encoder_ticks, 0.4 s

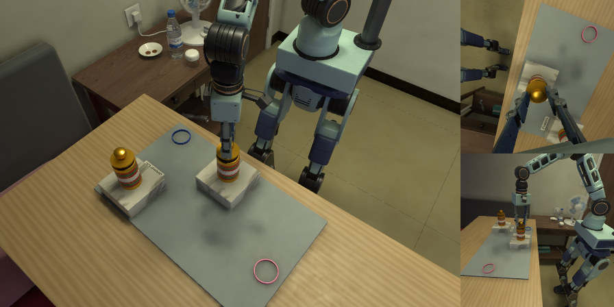R joints 29 32 37 95 -21 60 -101, 538 -19 185, 0 0 -100, 90 43 0, 41. Torso joints 426. Base. Camera 1002 274 830, -53 -33 -78, -53 85 0
2378,2409,2465,3134,1804,2729,901,41,426,0,0,2048

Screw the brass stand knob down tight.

2377,2408,2464,3135,1805,2729,901,1,426,0,0,2048
